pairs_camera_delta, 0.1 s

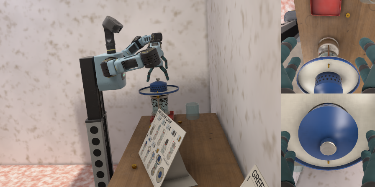R 114 -98 1662, 9 97 21, -99 6 16, 112, tips 18 -66 131, 19 66 131, -19 66 131, -19 -65 131. L 138 -195 1875, 10 97 21, 99 -6 -16, 95, tips 18 56 132, 19 -55 131, -19 -56 131, -19 56 131. Base. Camera 1414, -9 -97 -21

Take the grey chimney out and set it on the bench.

R: position x=+3 y=+26 z=+5 index index_x=+0 index_y=+0 index_z=+0 middle middle_x=+0 middle_y=+1 middle_z=+0 ring ring_x=+0 ring_y=-1 ring_z=+0 | L: position x=+0 y=+0 z=+0 grip=+1 thumb thumb_x=+0 thumb_y=+0 thumb_z=+0 index index_x=+0 index_y=+0 index_z=+0 middle middle_x=+0 middle_y=+0 middle_z=+0 | base forward=+0 left=+0 turn_left=+0.0
